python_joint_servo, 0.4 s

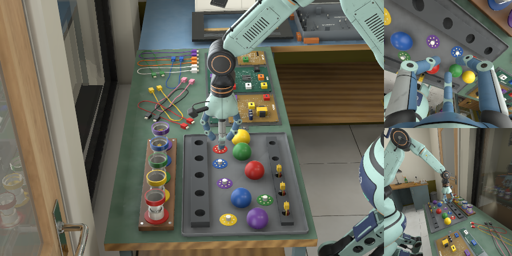R joints 5 22 107 1 42 84, 454 -45 122, 1 0 -100, 0 -100 0, 36, tips 0 -26 146, 22 13 146, -22 13 146. Torso joints 256. Base. Camera 504 1289 1061, 2 -83 -56, -100 0 -3
arm.servo_j([0.093, 0.379, 1.871, 0.016, 0.726, 1.470])
arm.gripper.move(0.036)
arm.move_thumb(0.000, -0.026, 0.146)
arm.move_index(0.022, 0.013, 0.146)
arm.move_middle(-0.022, 0.013, 0.146)
torso.move(0.256)
base.move(0.000, 0.000, 0.000)

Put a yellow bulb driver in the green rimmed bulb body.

arm.servo_j([0.056, 0.220, 2.222, 0.011, 0.543, 1.510])
arm.move_middle(-0.022, 0.013, 0.147)
